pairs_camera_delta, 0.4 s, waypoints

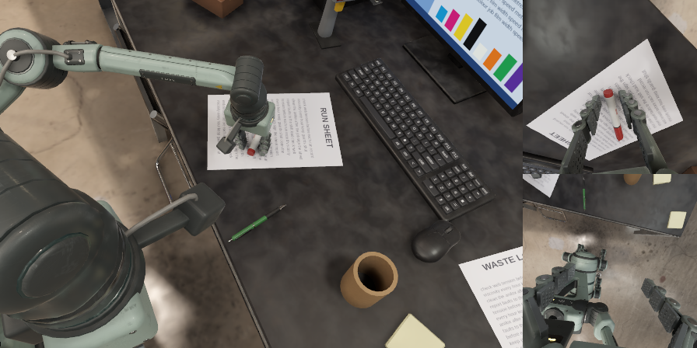R -109 134 361, -4 49 87, 43 79 -43, 116. L -18 -64 856, 2 35 94, -94 -31 13, 35. Camera 736, 4 -49 -87

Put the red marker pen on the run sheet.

L: position x=-2 y=-10 z=-19 rotation rx=+0.0 ry=+0.0 rz=+0.0 grip=-1
